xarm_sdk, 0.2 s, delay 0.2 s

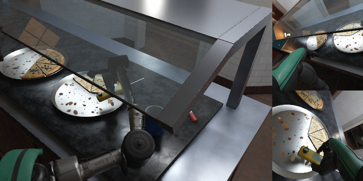R 589 -423 69, -1 -10 -100, 94 35 -5, 19, tips 15 23 124, 15 70 125, 6 45 63, -10 42 56, -22 41 51. L 427 -58 301, 0 -1 -100, -100 0 0, 96, tips 15 12 123, 21 -106 124, 4 -106 125, -13 -107 122, -28 -104 102. Camera -290 -425 739, 79 -10 -60, -10 -99 4
right.set_servo_cartesian([589.3, -423.3, 68.7, -177.4, 5.0, 110.5])
right.set_gripper_position(173)
right.move_thumb(15.4, 22.9, 123.7)
right.move_index(14.8, 70.0, 124.9)
right.move_middle(6.4, 44.8, 62.5)
right.move_ring(-9.5, 42.2, 56.1)
right.move_little(-21.6, 41.4, 51.2)
left.set_servo_cartesian([427.4, -57.8, 300.6, -179.9, -0.3, -89.8])
left.set_gripper_position(850)
left.move_thumb(15.0, 12.0, 123.1)
left.move_index(21.1, -105.6, 124.2)
left.move_middle(4.0, -106.2, 125.3)
left.move_ring(-12.6, -106.9, 121.5)
left.move_little(-28.1, -104.4, 102.2)

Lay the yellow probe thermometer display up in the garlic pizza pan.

right.set_servo_cartesian([602.6, -330.4, 64.9, -178.6, 4.4, 97.6])
right.set_gripper_position(39)
right.move_thumb(17.3, 41.9, 118.9)
right.move_index(18.2, 49.9, 119.4)
right.move_middle(6.4, 44.9, 62.5)
right.move_ring(-9.7, 42.4, 56.0)
right.move_little(-21.3, 41.4, 51.2)
left.set_servo_cartesian([427.3, -57.6, 300.5, -179.9, -0.4, -89.8])
